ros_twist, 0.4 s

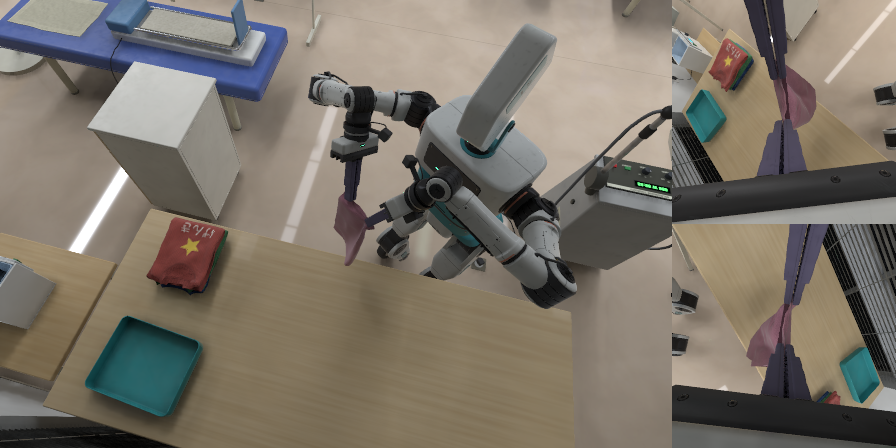R 431 -105 1196, 35 39 -85, 93 0 37, 3. L 433 -10 1195, 35 -38 -86, -93 -1 -37, 2. Base. Camera 808 301 2100, -29 -35 -89, -80 59 2

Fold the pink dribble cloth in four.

right_twist: {linear: {x: 0.001, y: 0.002, z: -0.001}, angular: {x: 0.00, y: 0.00, z: 0.00}}
right_gripper: {position: 0.000}
left_twist: {linear: {x: 0.000, y: 0.003, z: -0.001}, angular: {x: 0.00, y: 0.00, z: 0.00}}
left_gripper: {position: 0.000}
cmd_vel: {linear: {x: -0.022, y: 0.001}, angular: {z: -0.122}}
